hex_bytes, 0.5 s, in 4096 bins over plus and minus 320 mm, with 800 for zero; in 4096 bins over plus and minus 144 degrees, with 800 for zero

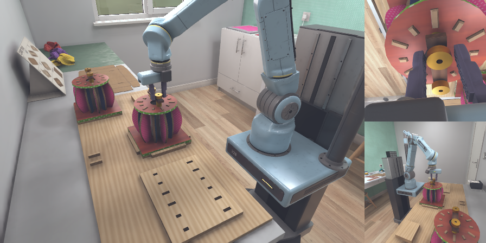R -70 327 710, 0 100 0, -85 0 -53, 32. Base. Camera 540, 0 53 85, 100 0 0

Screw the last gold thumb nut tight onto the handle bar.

7F88067FE8007FF7CB8FD800800800
